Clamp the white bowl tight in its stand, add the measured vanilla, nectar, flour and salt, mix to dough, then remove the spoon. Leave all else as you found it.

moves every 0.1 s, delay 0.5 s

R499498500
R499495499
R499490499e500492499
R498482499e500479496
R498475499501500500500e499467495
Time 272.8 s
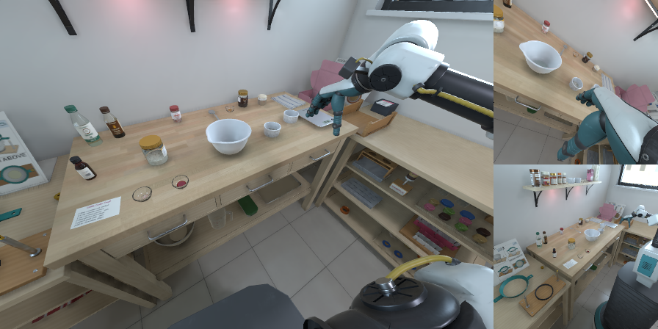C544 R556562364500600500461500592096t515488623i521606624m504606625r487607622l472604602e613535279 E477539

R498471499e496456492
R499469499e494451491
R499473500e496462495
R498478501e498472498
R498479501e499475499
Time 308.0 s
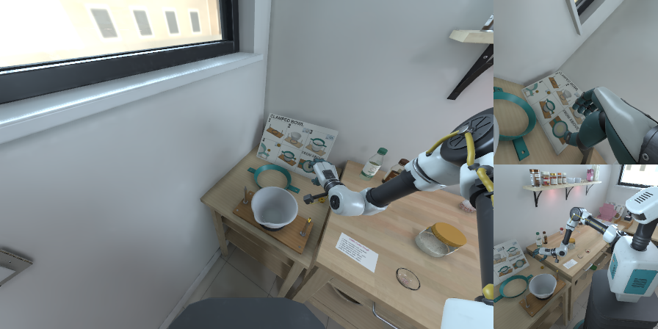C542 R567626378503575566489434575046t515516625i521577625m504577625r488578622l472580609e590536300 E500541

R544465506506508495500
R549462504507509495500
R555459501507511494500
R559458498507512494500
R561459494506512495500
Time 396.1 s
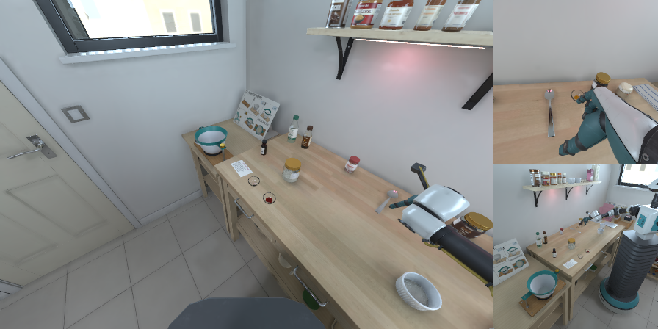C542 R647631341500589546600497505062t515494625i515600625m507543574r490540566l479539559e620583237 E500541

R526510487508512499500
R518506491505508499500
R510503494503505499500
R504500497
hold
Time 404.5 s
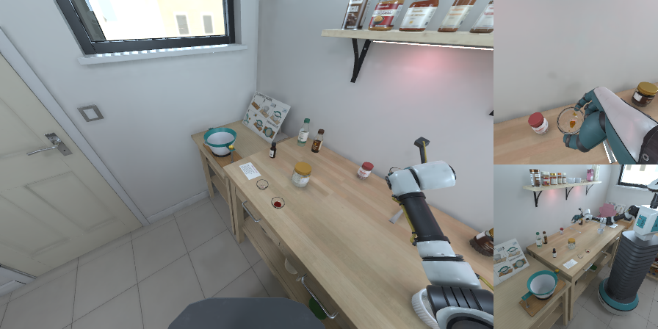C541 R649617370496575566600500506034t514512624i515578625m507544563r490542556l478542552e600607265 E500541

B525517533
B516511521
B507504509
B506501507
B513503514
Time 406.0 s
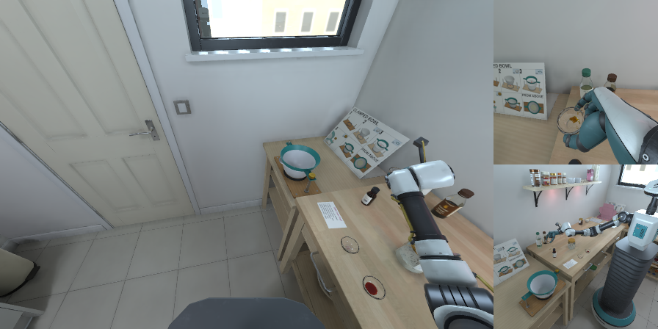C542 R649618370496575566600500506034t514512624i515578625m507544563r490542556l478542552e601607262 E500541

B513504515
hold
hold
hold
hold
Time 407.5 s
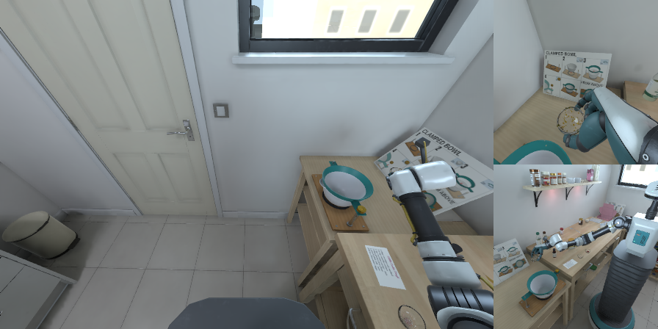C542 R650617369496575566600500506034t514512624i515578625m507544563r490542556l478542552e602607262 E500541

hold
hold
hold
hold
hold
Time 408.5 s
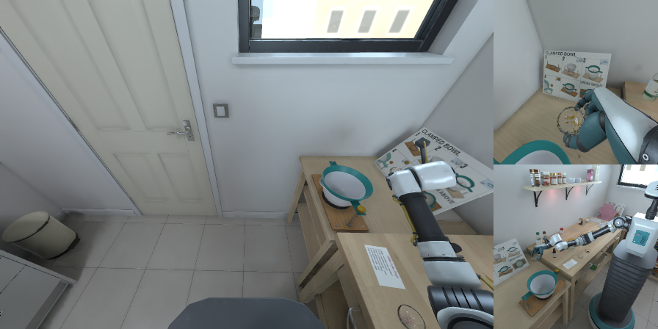C542 R650617369496575566600500506034t514512624i515578625m507544563r490542556l478542551e602607262 E500541

R469512513500483500500
R469513514500483500500
R469513514500484500500t502513499m500501500r500501499l500500499
R469512514500484500500
R470511513499483499500
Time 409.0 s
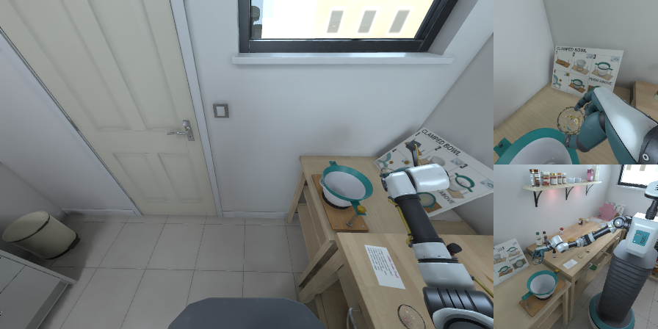C542 R642621372487575565598500519034t514512624i515578625m507544563r490542556l478542552e600609261 E500541

R474509511496483497500
R480507509491484493500
R490502506485486488500
R497499503481488484500
R501497501480490482500
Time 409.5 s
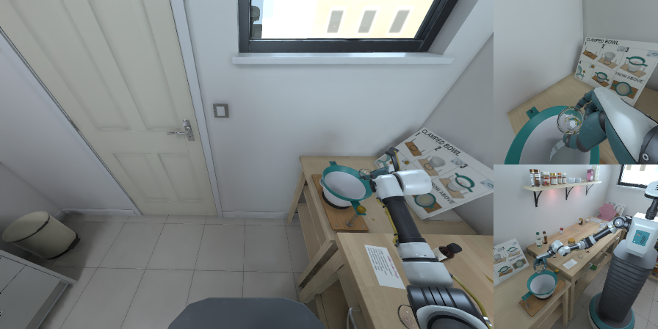C542 R626628379470575558589500546035t515512624i515578625m507545563r490543556l478542551e595613264 E500541

R501497501480490480500
R500497502480489479500
R498498503481489478500
R497499503483489477500t500514499
R497499503483489477500
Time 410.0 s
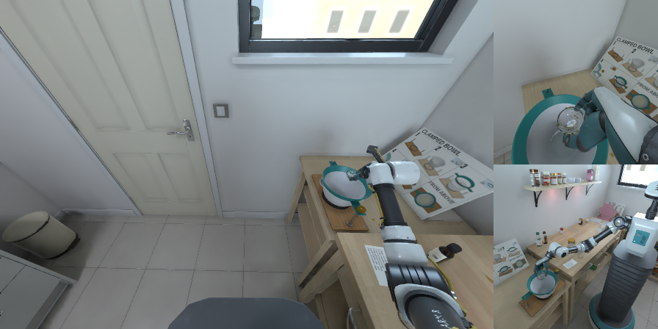C542 R619632383469589534573499568035t515512624i515578625m507545563r490543556l478542551e589612275 E500541

R496497503484489477500
R495496504485489476500
R493497504487489475500
R492496504488489474500
R490497504488489474500
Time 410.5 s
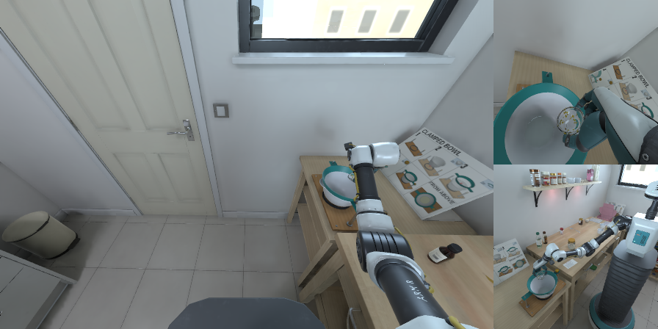C542 R620633383502600499559499581035t515512624i515578625m507545563r490543556l478542551e576606291 E500541

R490499504489489474500
R489500503490490473500
R490501502491490473500
R490501501493489473500
R490503500494489473500
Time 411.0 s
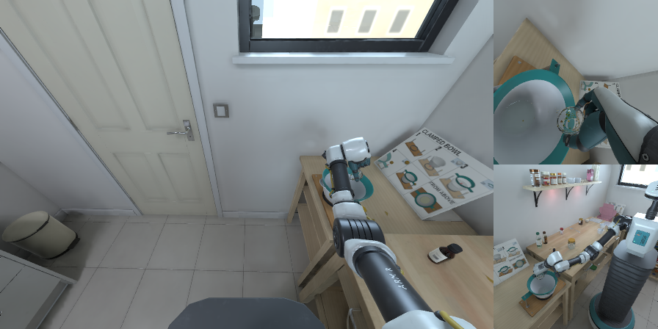C542 R620632384545587480542499591035t515512624i515578625m507545563r490543556l478542551e564605298 E500541

R491503499495490475500
R492503499496491477500
R494502499497492480500
R494503498498493483500
R496502498499495486500
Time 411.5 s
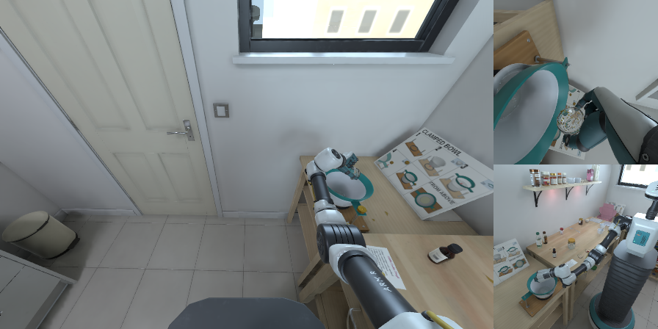C542 R617631386583553479524500597035t515512624i515578625m507545563r490543556l478542551e556610296 E500541

R496501498499496489500
R497500499499497493500
R498499499500498496500
hold
R499498498500500499500
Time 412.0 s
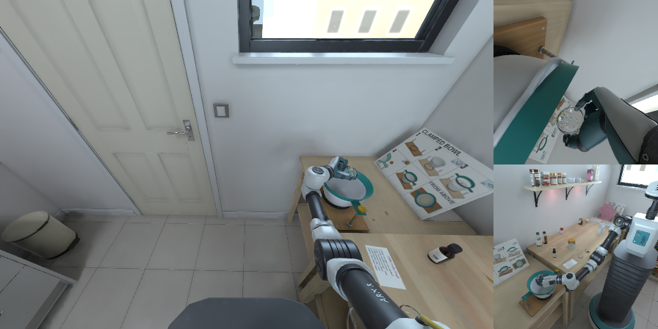C542 R614632387598516491509500600035t515512624i515578625m507545563r490543556l478542551e555617289 E500541

Rt500513499
hold
R499497499
hold
hold
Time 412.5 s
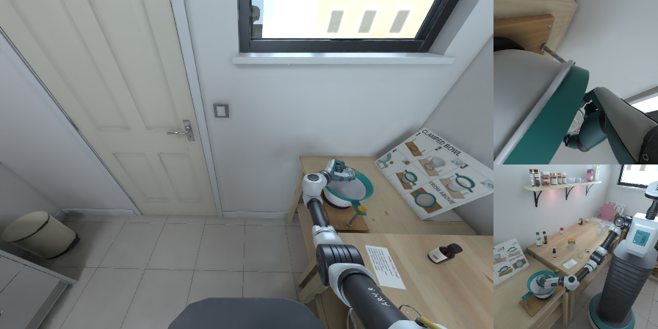C542 R613633387600504496504500600035t515512624i515578625m507545563r490543556l478542551e556619287 E500541

R500497499501502504500
R502496499501504509500
R503493500502505514500
R503492500502506517500
R504492499503507518500
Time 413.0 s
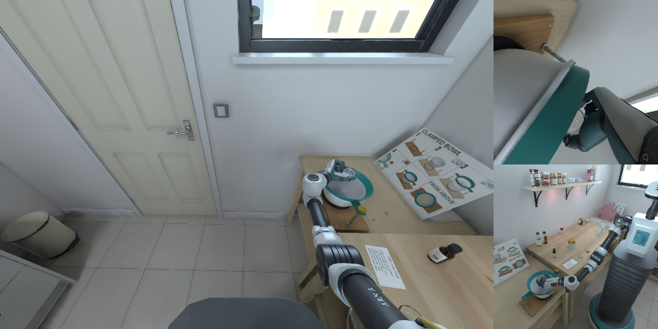C542 R613633387600504495505500600035t515512624i515578625m507545563r490543556l478542551e555619287 E500541

R504493499503507518500
R505494498503507518500
R505493498504508518500
R505494498505508518500
R505495498505507518500
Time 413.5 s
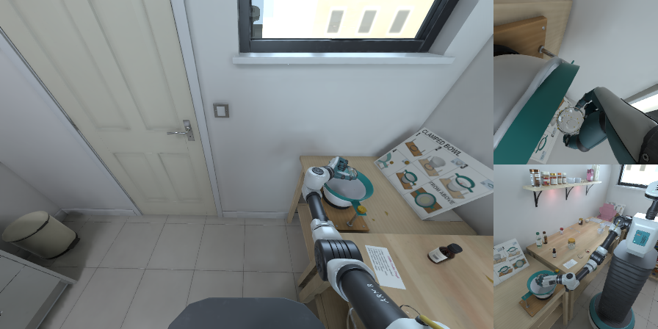C542 R614632387597522489511499599035t515512624i515578625m507545563r490543556l478542551e555617290 E500541

R505495497505507518500
R506495496505507518500
R505496496506507518500
R505497496507508517500
R505497496508508517500
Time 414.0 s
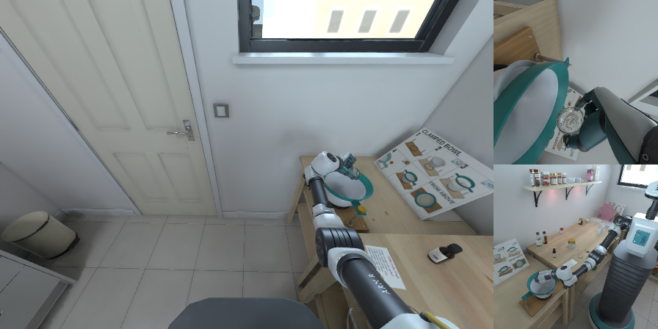C542 R617631386583552480524499597035t515512624i515578625m507545563r490543556l478542551e556611295 E500541

R505497495508507517500
R505498495508507517500
R505499495508507516500
R504498495509507516500
R503498495509507516500
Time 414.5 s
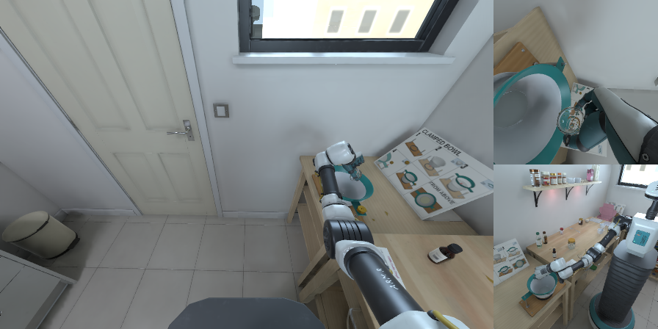C542 R619632385560577477536499593035t515512624i515578625m507545563r490543556l478542551e561606298 E500541

R501498495510507516500
R501497496510508516500
R502497494510508515500
R505495494510509514500
R511493490510512511500
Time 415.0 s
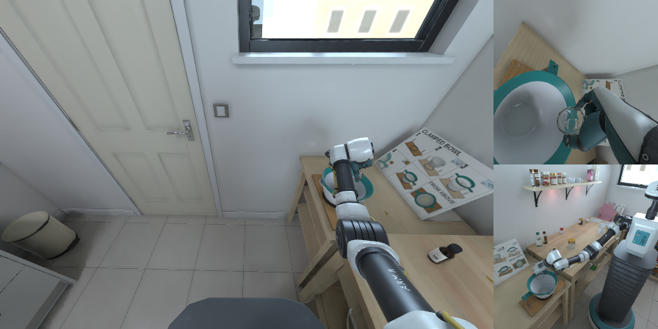C542 R621632384532593484548499588035t514512624i515578625m507545563r490543556l478542551e568605297 E500541

R517490487509516507500
R521487485508518505500
R522486485507518503500
R524485484506518502500
R524486484506519502500
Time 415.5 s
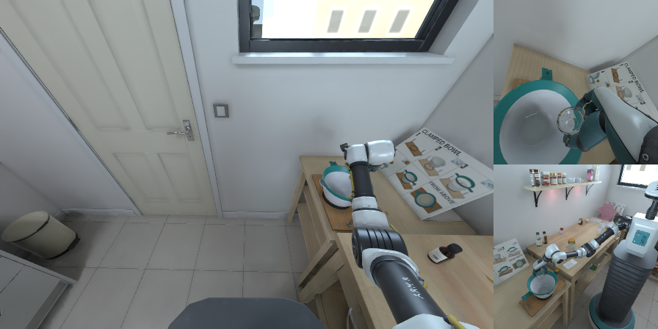C542 R621632382504600498560499580035t514512624i515578625m507545563r490543556l478542551e576606291 E500541

R524485484506519503500
R523486484506519503500
R523485484506519502500
R522486485506518502500
R520487486506516502500
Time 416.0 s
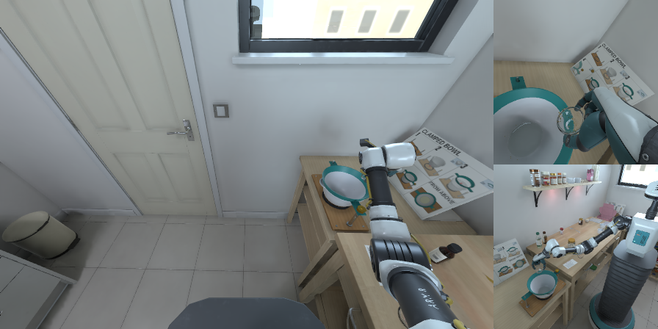C542 R632627376496599512581496559035t514512624i515578625m507545563r490543556l478542551e585607285 E500541

R516489488504513501500
R511492491503509501500
R506494495502506501500
R502496497
hold
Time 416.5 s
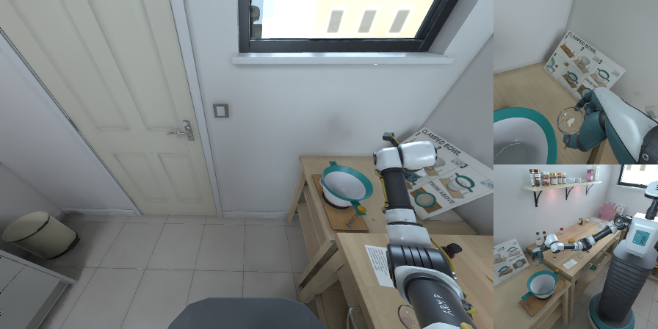C542 R644621370497597524596496528035t514512624i515578625m507545563r490543556l478542551e591605281 E500541

hold
B499499498
B494497493
B488495485
B481492477
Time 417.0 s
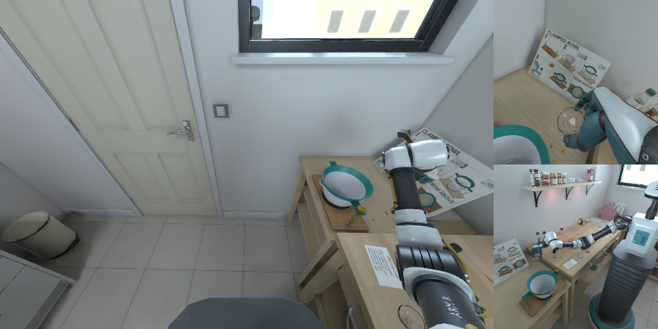C542 R650618366499595530599497513035t514512624i515578625m507545563r490543556l478542551e594603280 E500541

B475489469
R500497496 B469487461
B464486455
B460484451
B457483447
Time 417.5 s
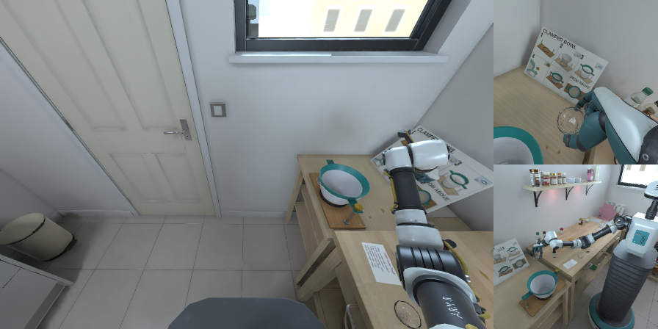C542 R650618366499596529599497513035t514512624i515578625m507545563r490543556l478542551e594603278 E500541

B455482443
B453481440
B452481440
B450481439
B452481440
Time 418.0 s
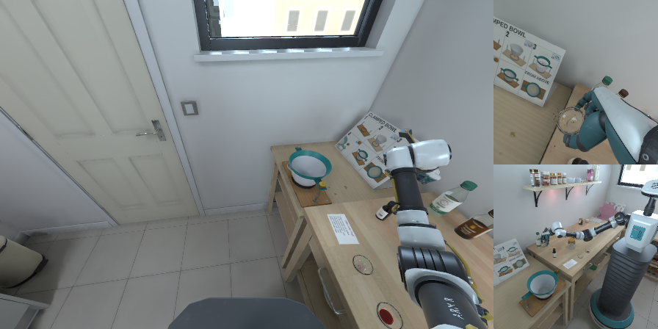C542 R650618366499596529599497513035t514512624i515578625m507545563r490543556l478542551e594603279 E500541

B454482442
B456483445
B460484451
B465485456
B469487461
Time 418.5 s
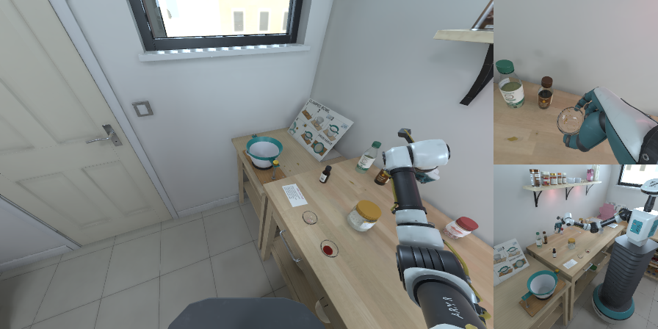C542 R650618366499596529599497513035t514512624i515578625m507545563r490543556l478542551e593603279 E500541

B475490468
B481492476
B488495484
B493497491
hold
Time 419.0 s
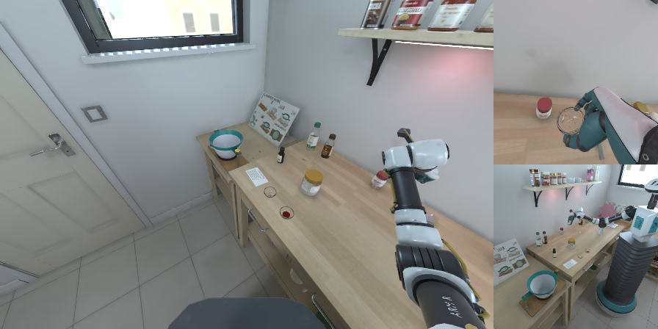C542 R650618367499595530599497513035t514512624i515578625m507545563r490543556l478542551e593603281 E500541

hold
hold
hold
hold
hold
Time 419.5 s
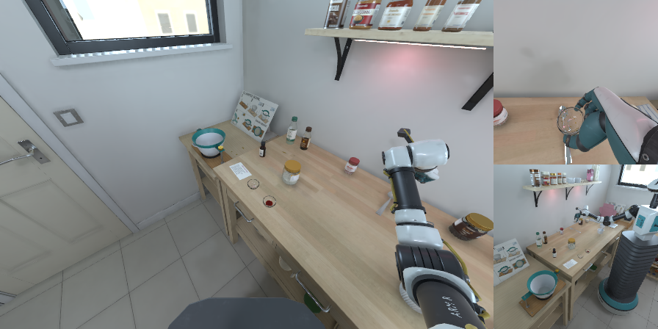C542 R650618367499595530599497513035t514512624i515578625m507545563r490543556l478542551e593603281 E500541

hold
hold
hold
R505503494503503500500
R512509489505507499500
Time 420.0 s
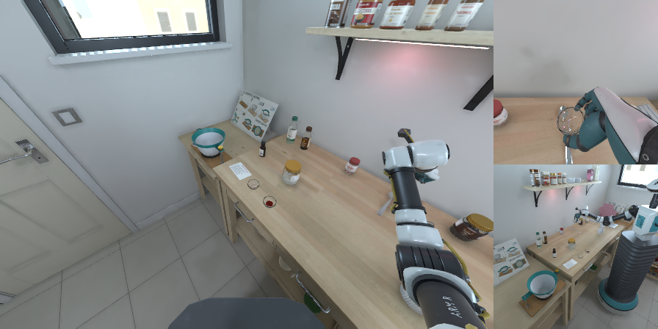C542 R650618366499596529599497513035t514512624i515578625m507545563r490543556l478542551e594603280 E500541

R519516483508511499500
R523519481510514499500
R525521479511515499500
R525522480511516498500
R525522480511516498500
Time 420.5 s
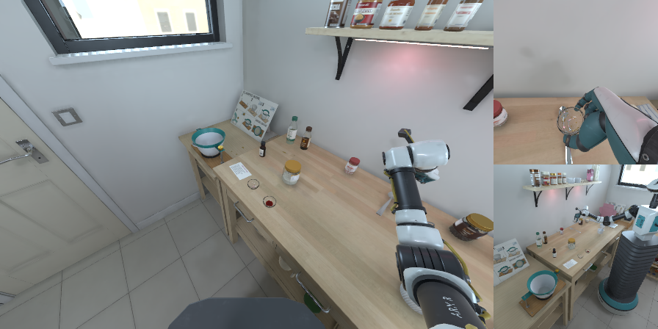C542 R651618366500595531599497512035t514512624i515578625m507545563r490543556l478542551e594603279 E500541

R525522480511515498500
R525522480511515499500
R525523480511515499500
R524524481510515499500
R521525483509514499500
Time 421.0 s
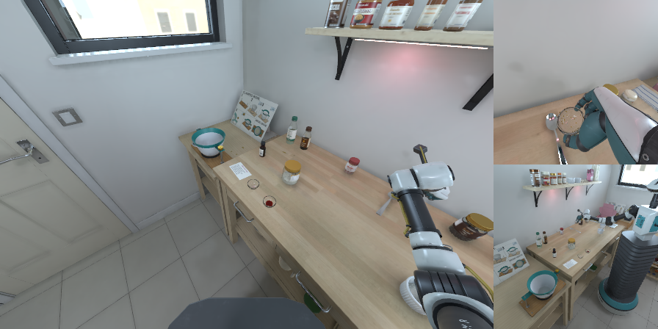C542 R663629358510589545599495487035t514512624i515578625m507545563r490543556l478542551e599607268 E500541

R513525489506509499500
R505525494503504499500
R500520497
R498514498
R499508499
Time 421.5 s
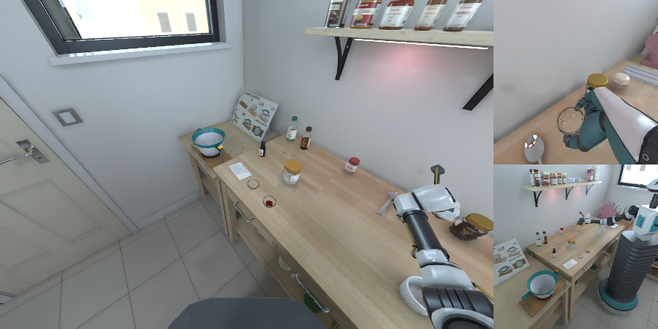C542 R677641349525579556592498461035t514512624i515578625m507545563r490543556l478542551e600609262 E500541

R499505500
R499502499500501500500
R498499499
hold
hold
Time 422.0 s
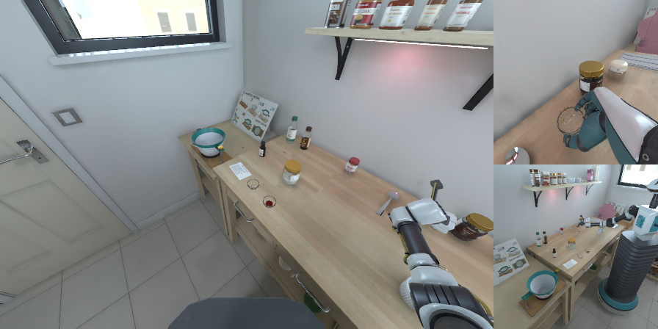C542 R682653346530575558589500454035t514512624i515578625m507545563r490543556l478542551e597611264 E500541

Rt501510500i501490499
Rt500503500i500497500
Rt500499500i500501500
Rt500497500i500503500
Rt500495500i500505500
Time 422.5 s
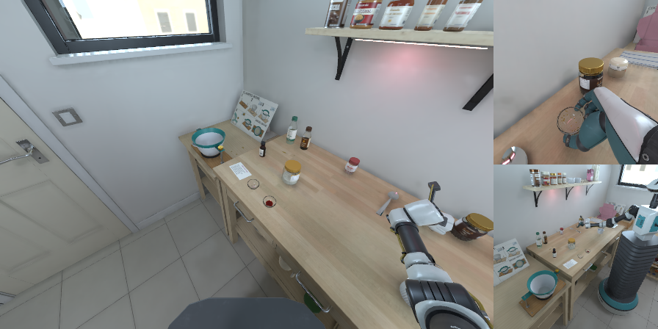C542 R682655346531575558588500453035t514512624i515578625m507545563r490543556l478542551e596611266 E500541

Rt500485500i500517500m500499505r500499504l501499504
Rt500485500i500518500m500498507r500499503l500499503
Rm500498508r500498506l501498505
Rt500497500m500500506r500499504l500500503
Rl500500503
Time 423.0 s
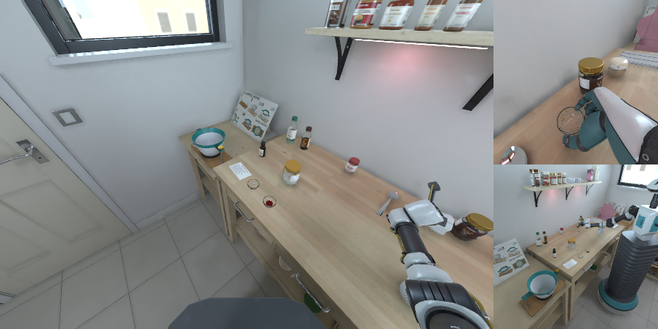C542 R682655346531575558588500453038t515510624i515580625m507545563r490543556l478542551e596611266 E500541

Rm500500502r500500502l500500502
Rr500500502
R499496498r500500502l501500501
R496490493r500500502l501500501
R492483488500499500500
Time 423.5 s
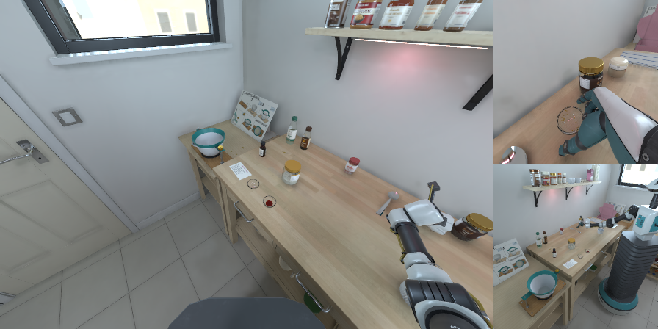C542 R682655346531575558588500453063t515494625i515599625m507543572r490541562l478540556e596611266 E500541

R482477486501496500500l500500501
R472475487501491500500r500500501l500499501
R462482493500486500500
R456490501499482500500
R454496506500480500500
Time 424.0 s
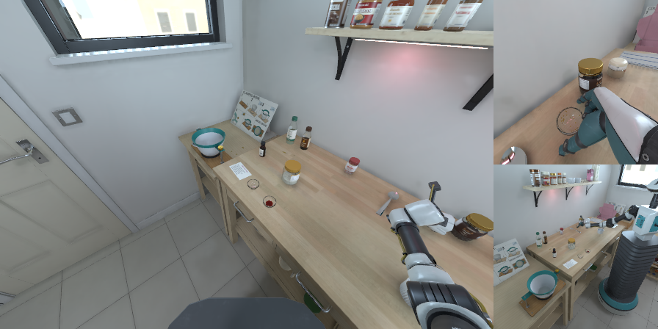C542 R681654345531575558588500453062t515494625i515599625m507543574r490541565l478540558e597612263 E500541

R454497508500480501500
R455497509500480501500
R455497509500479500500
R455497508500479500500
R455497508500480500500
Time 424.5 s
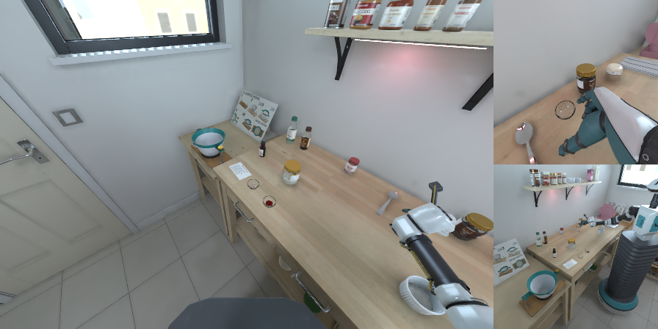C542 R667646342521575563595499469062t515494625i515599625m507543574r490541566l478539560e605609243 E500541

R455497509500480501500
R455498509500480501500
R455497509500480500500
R455497509500480500500
R455497509500480500500
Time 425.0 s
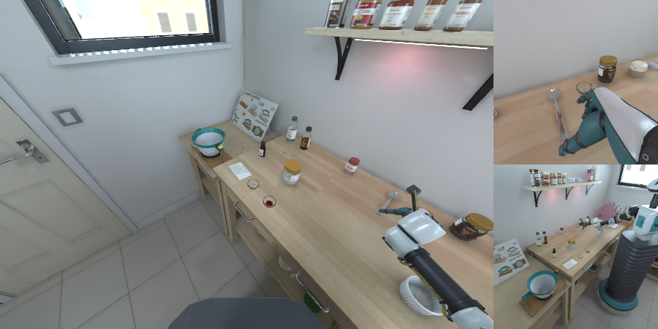C542 R643645345498575566600499504062t515494625i515599625m507543574r490541566l478539560e609605232 E500541

R455497509500480500500
R455497509500480500500
R455497510500480501500
R454497510500480501500
R455497510500480500500
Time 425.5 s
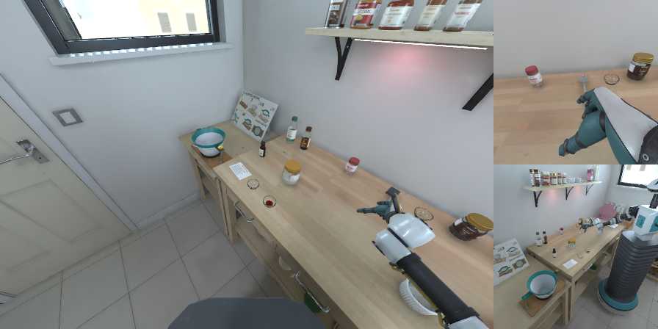C542 R620644349476575561593500538062t515494625i515599625m507543574r490541566l478539560e608607229 E500541

R455497509500480500500
R455498509500480500500
R454497510500480500500
R454497510500480500500
R455497510500480500500
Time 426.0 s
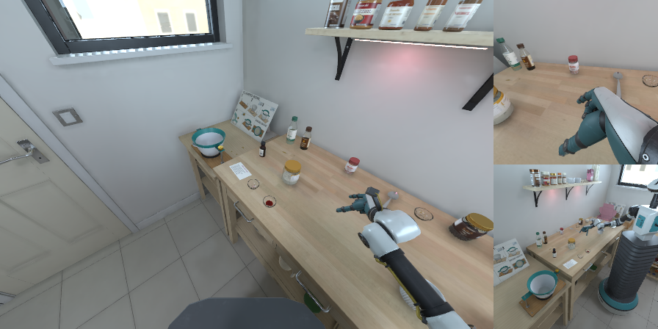C542 R596643353455575549574500567062t515494625i515599625m507543574r490541566l478539560e601615232 E500541

R455497510500480499500
R454497510500480499500
R454497510500480500500
R455498509500481500500
R456497509500481500500
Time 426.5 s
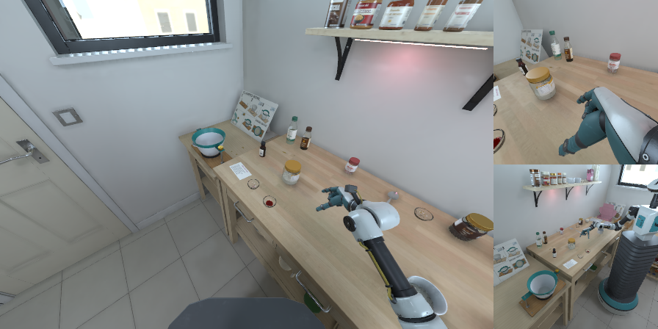C542 R573642357441575531547500588062t515494625i515599625m507543574r490541566l478539560e590624241 E500541

R461497508500483500500
R468497506500486500500
R478498504500491500500
R486498502500495500500
R493498501500498500500
